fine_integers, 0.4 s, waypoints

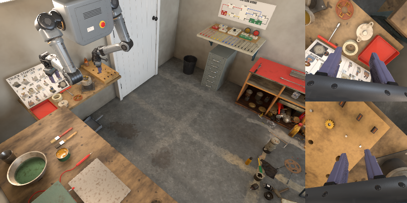R 268 -177 109, 0 1 -100, -74 68 1, 36. L 248 265 277, 0 0 -100, -45 89 -1, 60. Base. Camera -1149 679 1266, 45 -54 -72, -76 -65 1
26838,-17705,10885,-12598,28733,150,3632,24849,26535,27716,-7266,30522,-66,5977,0,0,0

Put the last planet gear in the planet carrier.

25971,-26271,7329,-16898,26452,174,3632,24872,26543,27718,-7265,30519,-56,5977,8,-6,-2
